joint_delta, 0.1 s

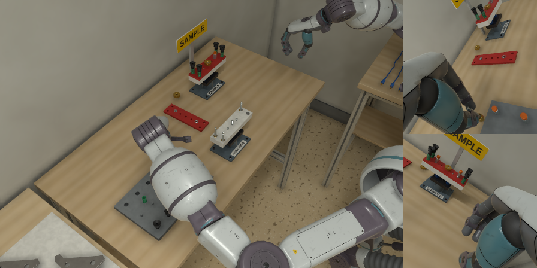R joints 132 47 -68 118 74 -94 59, 690 -115 239, 0 0 -100, 99 15 0, 28, tips 21 34 153, 34 82 155, 9 82 154. L joints -40 103 87 89 112 -64 -29, 757 518 147, 6 -6 -100, -78 62 -8, 0, tips 21 -45 153, 25 -68 155, 9 -56 78. Torso joints 284. Camera 92 997 1123, 47 -47 -75, -71 -71 0

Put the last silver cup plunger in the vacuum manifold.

R500500500500500500500501t500500500i500500500m500500500 L498516512543477515559501t501492497i501508497m500500500
